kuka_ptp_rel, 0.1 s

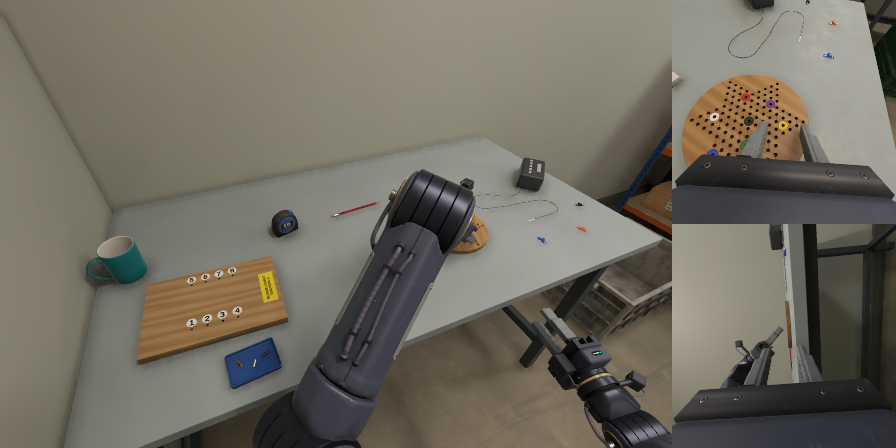R joints -2 74 17 78 104 46 106, 613 163 823, 38 92 0, 0 0 -100, 37. L joints 1 47 -43 73 68 35 100, 678 434 843, 70 -5 -72, -7 -100 0, 45. Torso joints 398. Camera 21 72 1423, 43 64 -64, 83 -55 0

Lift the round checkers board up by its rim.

R: PTP_REL {A1 -0.21, A2 0.34, A3 0.02, A4 -0.43, A5 0.05, A6 -0.11, A7 0.03}
L: PTP_REL {A1 0.97, A2 0.55, A3 -0.03, A4 -1.45, A5 -0.26, A6 0.86, A7 0.42}
